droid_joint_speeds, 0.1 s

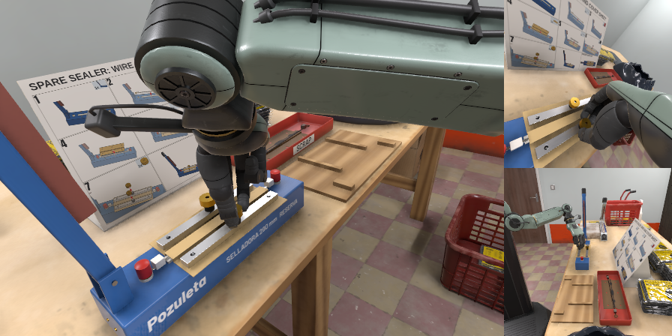R joints -102 21 79 -38 -99 86, 91 550 98, 0 0 -100, 99 17 0, 17, tips 19 36 148, 31 73 150, 8 72 150, -13 51 67. Torso joints 759. Base. Camera -239 406 352, 83 28 -48, 27 -96 -9

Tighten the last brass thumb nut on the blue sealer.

[0.00, -0.01, 0.02, 0.00, 0.02, -0.03, 0.97, -0.005, -0.047, 0.012, 0.004, 0.021, 0.009, 0.001, 0.017, 0.010, 0.000, 0.000, 0.000, 0.000, 0.000, 0.000, 0.00]
